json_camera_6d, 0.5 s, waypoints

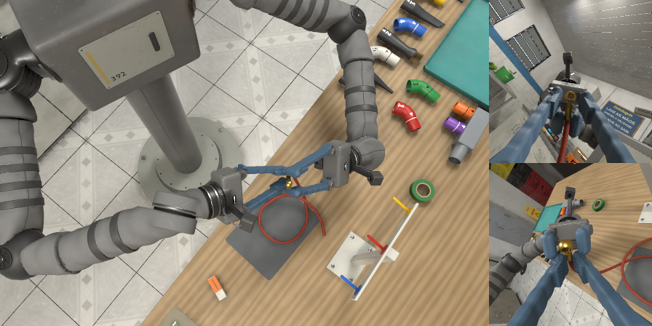R 82 30 785, 82 -23 52, 5 94 33, 9. L 103 38 760, -75 26 -60, -4 -94 -35, 26. Camera 1025, -2 -29 -96
{"right": {"position": [0.082, 0.030, 0.785], "rotation": [0.571, 0.246, -0.783, 0.053, 0.941, 0.334], "gripper": 0.009}, "left": {"position": [0.103, 0.038, 0.760], "rotation": [0.657, 0.239, -0.715, -0.043, -0.935, -0.352], "gripper": 0.026}}

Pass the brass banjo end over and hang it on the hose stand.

{"right": {"position": [0.087, 0.043, 0.784], "rotation": [0.581, 0.255, -0.773, -0.017, 0.953, 0.301], "gripper": 0.008}, "left": {"position": [0.158, 0.021, 0.754], "rotation": [0.657, 0.239, -0.715, -0.043, -0.935, -0.352], "gripper": 0.026}}
